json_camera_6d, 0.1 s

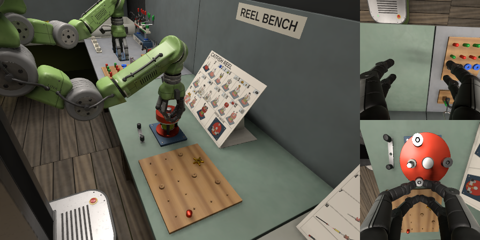R -35 -12 816, -5 82 57, 91 -20 37, 10, tips 17 -13 145, 18 12 145, -18 4 145, -18 -5 145. L -319 -355 1144, -5 82 57, -43 -54 72, 108, tips 18 62 147, 18 -62 146, -18 -62 147, -18 62 147. Base. Camera 588, 6 -82 -57
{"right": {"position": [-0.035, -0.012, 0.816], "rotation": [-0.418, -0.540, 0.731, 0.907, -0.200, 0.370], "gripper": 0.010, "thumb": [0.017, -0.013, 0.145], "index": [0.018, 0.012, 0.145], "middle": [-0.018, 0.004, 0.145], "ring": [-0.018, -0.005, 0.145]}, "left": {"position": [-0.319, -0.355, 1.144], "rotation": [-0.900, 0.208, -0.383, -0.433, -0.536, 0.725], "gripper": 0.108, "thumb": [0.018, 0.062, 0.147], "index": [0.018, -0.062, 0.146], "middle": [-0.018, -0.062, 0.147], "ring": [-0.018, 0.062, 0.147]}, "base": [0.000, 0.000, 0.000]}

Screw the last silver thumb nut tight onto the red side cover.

{"right": {"position": [-0.037, -0.013, 0.817], "rotation": [-0.346, -0.559, 0.754, 0.937, -0.159, 0.312], "gripper": 0.000, "thumb": [0.018, 0.010, 0.132], "index": [0.018, -0.023, 0.123], "middle": [-0.018, -0.029, 0.121], "ring": [-0.018, 0.029, 0.121]}, "left": {"position": [-0.319, -0.355, 1.144], "rotation": [-0.900, 0.208, -0.383, -0.433, -0.536, 0.725], "gripper": 0.108, "thumb": [0.019, 0.063, 0.146], "index": [0.018, -0.062, 0.147], "middle": [-0.018, -0.062, 0.147], "ring": [-0.018, 0.062, 0.147]}, "base": [0.000, 0.000, 0.000]}
